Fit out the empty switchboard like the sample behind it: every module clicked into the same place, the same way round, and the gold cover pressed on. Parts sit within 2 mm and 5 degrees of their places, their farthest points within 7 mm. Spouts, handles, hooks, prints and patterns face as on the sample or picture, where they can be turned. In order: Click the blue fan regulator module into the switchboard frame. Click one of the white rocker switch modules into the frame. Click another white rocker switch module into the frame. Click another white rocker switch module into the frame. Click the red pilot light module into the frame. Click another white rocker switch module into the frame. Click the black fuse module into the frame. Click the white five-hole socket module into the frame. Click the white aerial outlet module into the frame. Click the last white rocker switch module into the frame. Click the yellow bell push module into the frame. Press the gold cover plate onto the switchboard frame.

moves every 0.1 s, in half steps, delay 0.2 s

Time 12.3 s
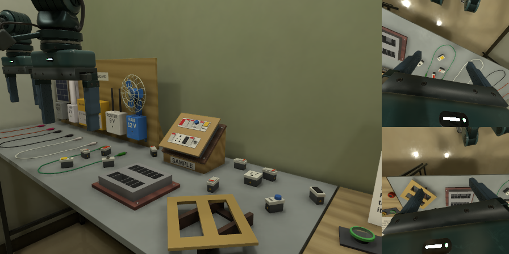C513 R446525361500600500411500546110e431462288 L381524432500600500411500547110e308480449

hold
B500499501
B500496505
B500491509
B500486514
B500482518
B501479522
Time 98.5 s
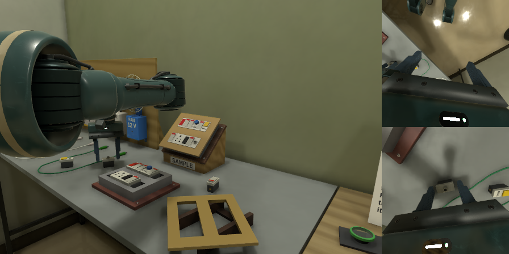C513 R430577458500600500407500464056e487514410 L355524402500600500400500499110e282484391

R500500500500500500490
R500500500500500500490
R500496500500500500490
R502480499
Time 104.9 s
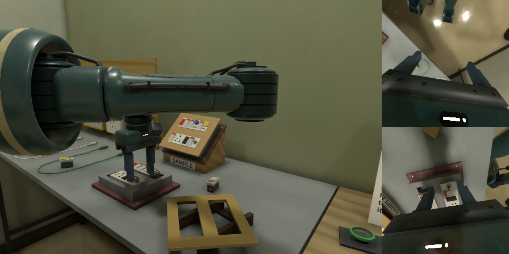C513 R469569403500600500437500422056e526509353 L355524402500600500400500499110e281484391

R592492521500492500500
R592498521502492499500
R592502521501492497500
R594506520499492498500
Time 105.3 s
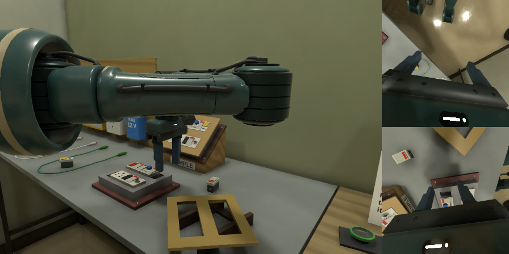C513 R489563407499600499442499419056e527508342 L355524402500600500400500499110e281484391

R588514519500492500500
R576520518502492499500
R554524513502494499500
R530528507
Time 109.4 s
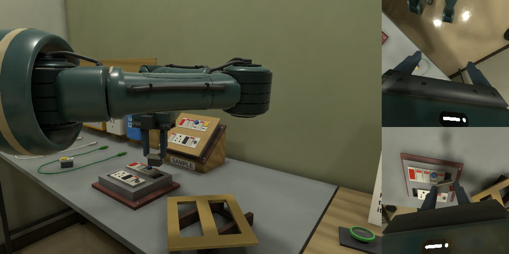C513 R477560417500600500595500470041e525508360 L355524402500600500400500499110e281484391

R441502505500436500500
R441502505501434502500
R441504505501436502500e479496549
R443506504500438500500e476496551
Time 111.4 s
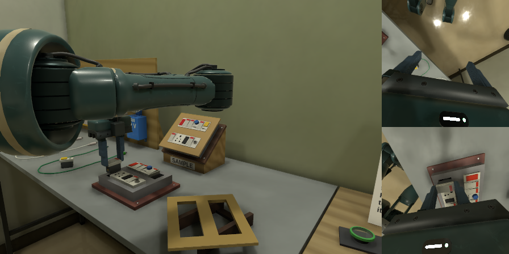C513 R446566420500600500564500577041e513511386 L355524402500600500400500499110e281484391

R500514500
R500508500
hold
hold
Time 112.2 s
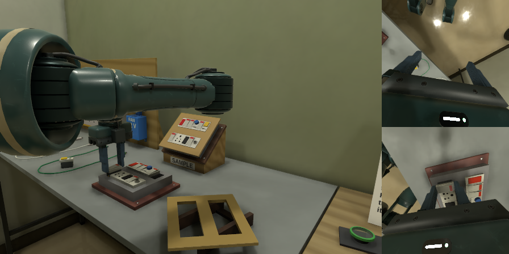C513 R446570419500600500564500577041e513512386 L355524402500600500400500499110e281484391

R501540494
R503546493
R505540492
hold
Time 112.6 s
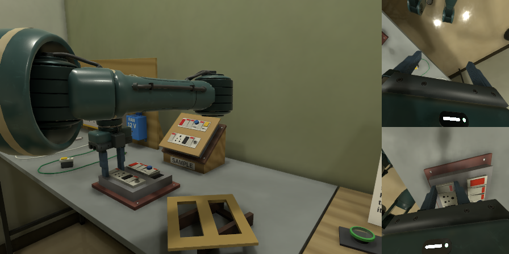C513 R446573419500600501563499577041e513514386 L355524402500600500400500499110e281484391

R502520496
R500500500
R499496503
hold
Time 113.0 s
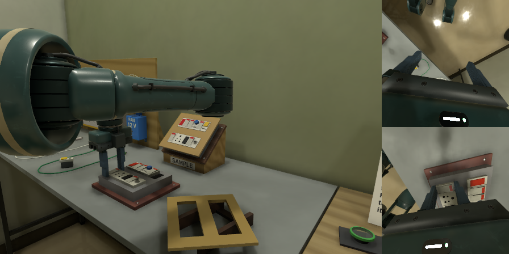C513 R446573419500600501563499577041e513514386 L355524402500600500400500499110e281484391

hold
hold
R500500500
hold
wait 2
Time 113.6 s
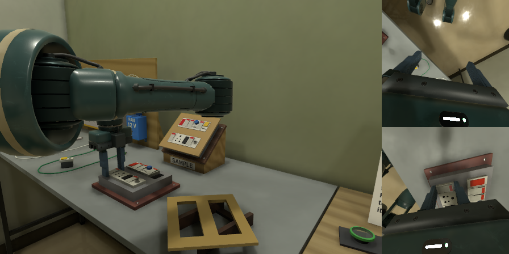C513 R446573419500600500564500577041e513514386 L355524402500600500400500499110e282484391

R500500500500500500510
R500500500500500500508
hold
hold
R500500500500500500507
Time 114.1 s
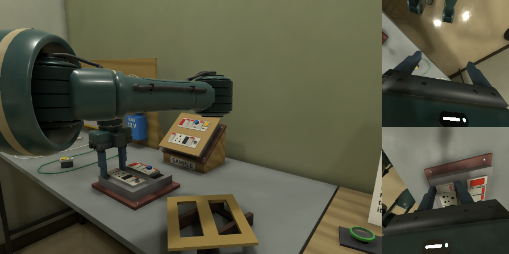C513 R446573419500600500564500577051e513514386 L355524402500600500400500499110e281484391

R492486505500502500500
R479470516500504500500
R459468529500510500500
R439476542500516500500
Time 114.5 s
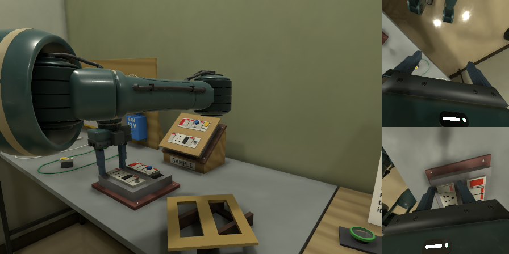C513 R445571420500600500564500577056e512513387 L355524402500600500400500499110e281484391

R422484553500522500500
R414488558500528500500
R410494560500530500500
R412498559501528502500e413496556
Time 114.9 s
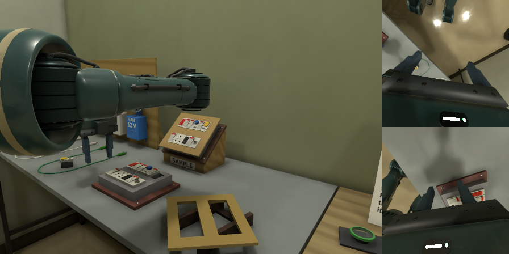C513 R430566430500600500574500567056e502512399 L355524402500600500400500499110e282484391

R410502560501530502500e408498550
R411504562500530500500e404500543
R418506558500526500500e407504533
R425510550503524501500e420500523
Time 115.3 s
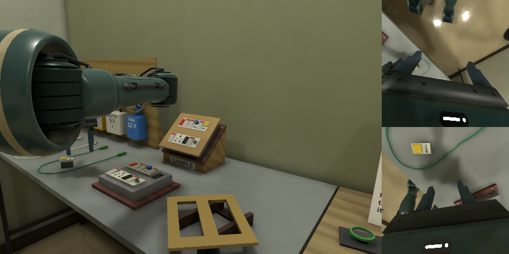C513 R411566444500600499588500548056e482512412 L355524402500600500400500499110e282484391

R444516539503518501500e438502514
R462516527503512501500e453512509
R481512515501506502500e474508505
R494508506
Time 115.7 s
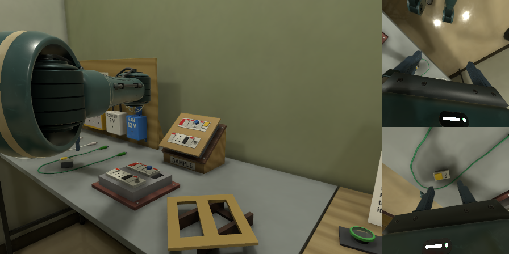C513 R396568453500600500594500534056e463512418 L355523402500600500400500499110e282484391

hold
hold
hold
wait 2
R500504504500502500500
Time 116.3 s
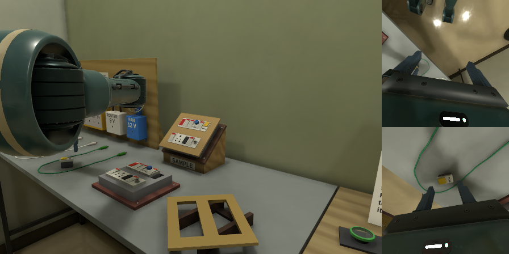C513 R394569455500600500595500532056e460513418 L355524402500600500400500499110e281484391

R498510508
R497520509500502500500
R498528508
R499528506
R499524503500500500460
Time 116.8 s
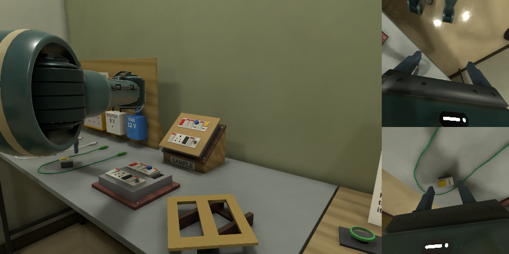C513 R394572456500600500595500531056e459515418 L355524402500600500400500499110e281484391

R500514500500500500460
R500506500500500500460
R500500500500500500460
R500500500500500500490
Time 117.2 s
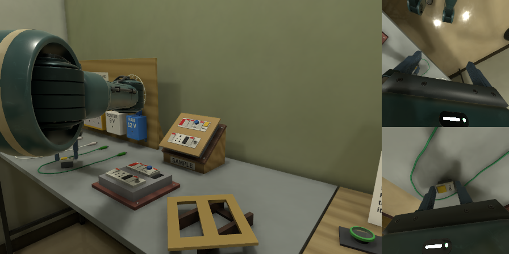C513 R394577457500600500595500531043e458517418 L355524402500600500400500499110e281484391

R500500500500500500490
R500498500500500500490
R502484499500504500500
R505464497500512500500
R516446492500526500500
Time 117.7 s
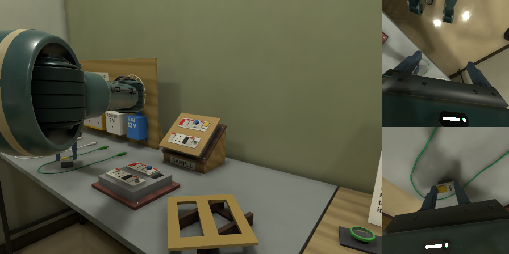C513 R394576457500600500595500530041e458517418 L355524402500600500400500499110e281484391

R532438487500542500500
R551444476500554500500
R565454468499562498500e568476484
R574468464497566499500e579478478
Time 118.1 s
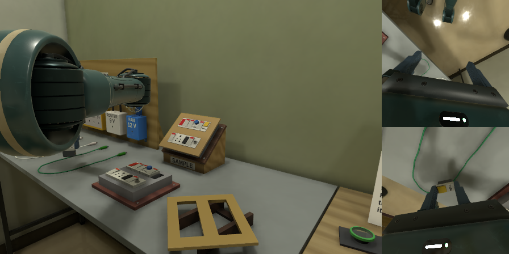C513 R399564454500600501600500506041e463513418 L355524402500600500400500499110e281484391

R580480462498568501500
R582490461500568500500
R581496460497568499500
R581500460497566499500
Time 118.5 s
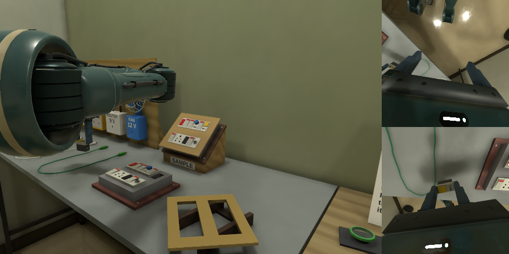C513 R414558447500600501593501463041e480509413 L355524402500600500400500499110e281484391

R582502461499566498500
R582500461500566500500
R581500460498566501500
R583500459498568501500e565496432
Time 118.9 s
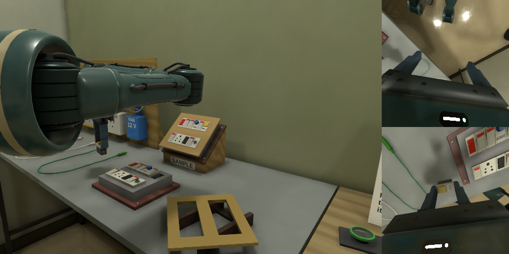C513 R434558437500600501557500418041e498510402 L355524402500600500400500499110e281484391

R582502461499568498500e560492430
R582502461499568498500
R580502462498566501500
R582504461498566501500
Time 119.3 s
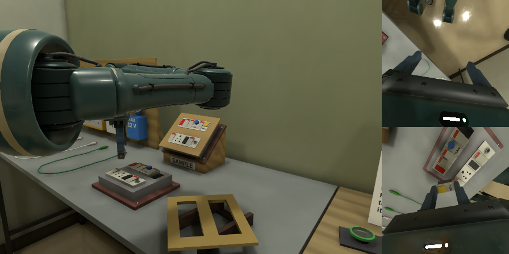C513 R452558428500600500509500400041e512509387 L355524402500600500400500499110e281484391

R579508461500566500500
R573514465499562498500
R562520470499552498500
R542524480500538500500
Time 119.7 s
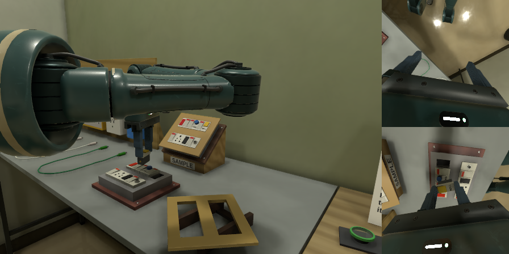C513 R468559421500600500464500407041e522509368 L355524402500600500400500499110e281484391

R526526488500524500500
R511516495500512500500
hold
hold
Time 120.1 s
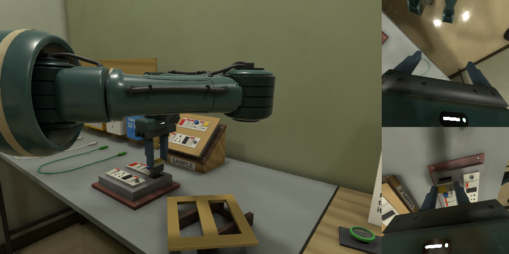C513 R479564416500600500437500422041e525510357 L355524402500600500400500499110e281484391

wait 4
R500508500499500498500
R498514501
R498516501
R500516500
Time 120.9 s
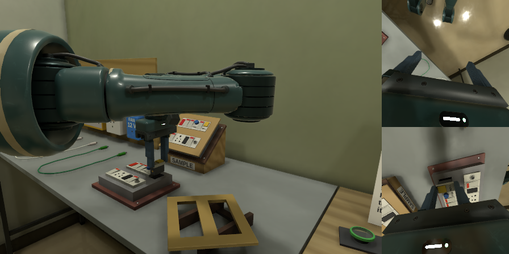C513 R479565416500600500436500423041e526510357 L355524402500600500400500499110e282484391

R502516499
R500516500
hold
hold
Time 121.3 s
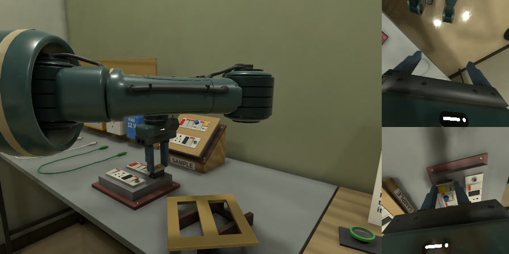C513 R479569416501600500436500423041e525511358 L355524402500600500400500499110e282484391

R500504500498500501500
hold
hold
R500514500
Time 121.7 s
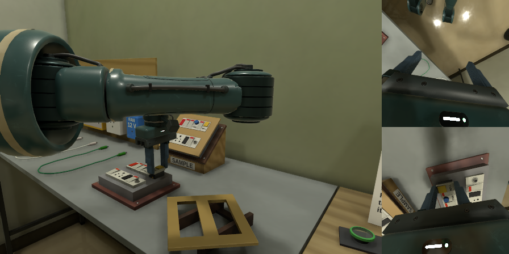C513 R479569416501600500436500423041e525511358 L355524402500600500400500499110e281484391

R500524500
R501532497
R500532496
R500538493
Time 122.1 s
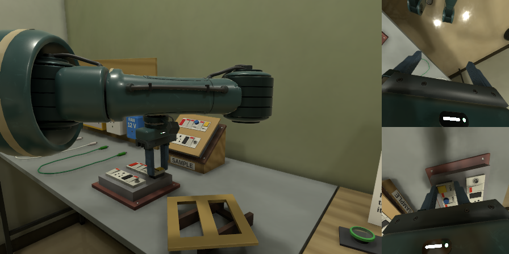C513 R479571416501600499436500423041e525511358 L355524402500600500400500499110e281484391

R502540492
R501540490
hold
R500520496
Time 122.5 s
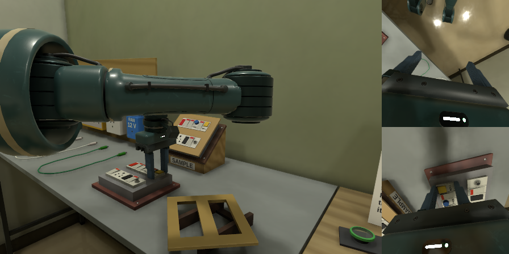C513 R479573416501600500436501423041e525511357 L355524402500600500400500499110e281484391

R500500500
R501496502
hold
hold
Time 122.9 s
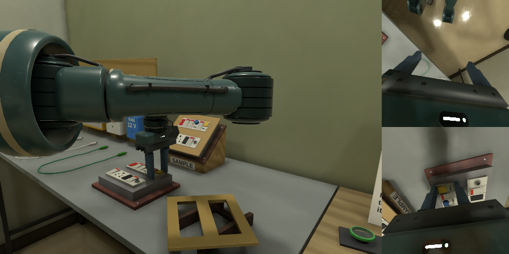C513 R479573416501600500436501423041e525512358 L355524402500600500400500499110e281485391

R500496500
R500500500500500500500
hold
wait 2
R500500500500500500510
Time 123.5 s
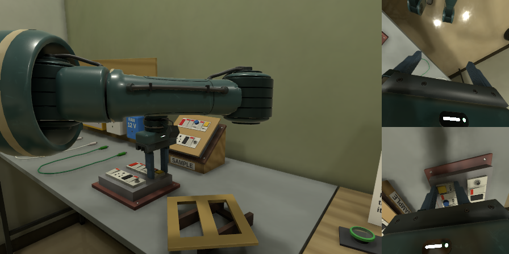C513 R479573416501600499436500423041e525512358 L355524402500600500400500499110e282484391

R500500500500500500508
hold
hold
hold
